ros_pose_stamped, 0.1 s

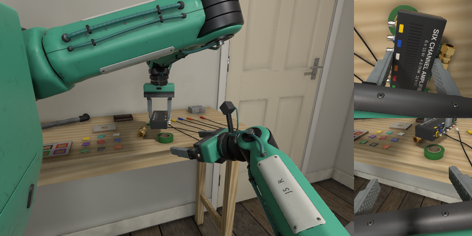R 464 301 76, -38 89 -26, 90 42 12, 107. L 442 544 89, 0 0 -100, -95 31 1, 60. Camera 246 -203 324, 32 90 -31, 94 -33 0
right_pose: {position: {x: 0.4639, y: 0.3005, z: 0.0758}, orientation: {x: -0.395, y: -0.689, z: -0.368, w: 0.484}}
right_gripper: {position: 0.1070}
left_pose: {position: {x: 0.4416, y: 0.5442, z: 0.0887}, orientation: {x: 0.589, y: -0.808, z: -0.003, w: 0.001}}
left_gripper: {position: 0.0595}

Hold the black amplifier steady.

right_pose: {position: {x: 0.4636, y: 0.3039, z: 0.0749}, orientation: {x: -0.398, y: -0.682, z: -0.374, w: 0.487}}
left_pose: {position: {x: 0.4411, y: 0.5419, z: 0.0898}, orientation: {x: 0.601, y: -0.799, z: -0.002, w: 0.001}}
left_gripper: {position: 0.0495}
